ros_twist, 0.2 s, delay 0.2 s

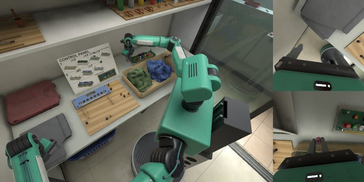R 606 -473 964, 0 0 -100, -27 -96 0, 19. L 584 443 1021, 1 0 -100, 0 -100 0, 110. Base. Camera 180 417 1752, 20 -59 -78, -91 -40 6

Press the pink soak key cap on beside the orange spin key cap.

right_twist: {linear: {x: -0.095, y: -0.215, z: -0.011}, angular: {x: 0.01, y: 0.00, z: 0.90}}
right_gripper: {position: 0.000}
left_twist: {linear: {x: 0.000, y: 0.000, z: 0.000}, angular: {x: 0.00, y: 0.00, z: 0.00}}
left_gripper: {position: 0.110}
cmd_vel: {linear: {x: 0.000, y: 0.000}, angular: {z: 0.00}}
